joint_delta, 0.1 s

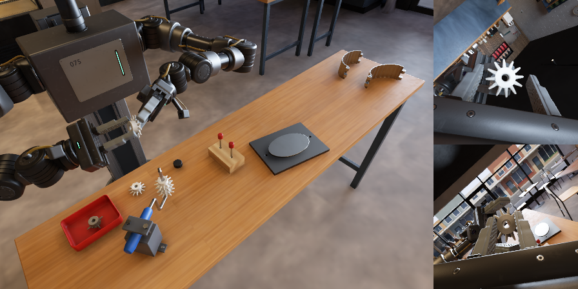R joints 92 52 -96 114 15 11 -61, 560 -87 332, 29 94 17, 86 -17 -47, 28. L joints 83 29 -73 119 -16 -31 38, 559 -61 325, 52 -85 -1, 50 30 81, 67. Torso joints 675. Camera 1062 -208 747, -55 42 -72, 64 77 -5

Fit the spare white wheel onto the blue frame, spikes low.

R500500500500500500500490 L500500500500500500500508
